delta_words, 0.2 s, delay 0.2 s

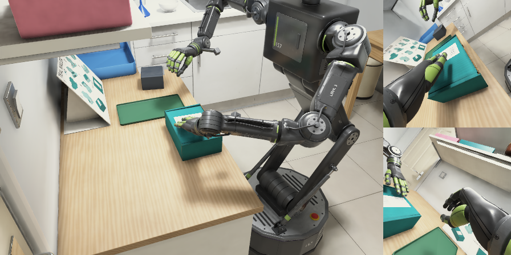R -79 601 1236, -43 65 -63, -35 -76 -54, 17, tips 15 31 125, 21 62 125, 4 63 125, -13 63 121, -28 65 109. L 0 727 922, -7 98 16, 41 18 -89, 31, tips 55 -104 74, 27 -146 94, 4 -153 102, -18 -142 101, -40 -123 85. Base. Camera 1589, -2 59 81, 100 3 0

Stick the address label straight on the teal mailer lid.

R right 2 up 1 tipaway 0 close 1t500500500i500499500m500500500r500500500l500500500 L right 40 up 55 near 68 tipnear 1 ccw 3 tipright 1 close 1t500500500i500500500m500500501r500498496l500501501
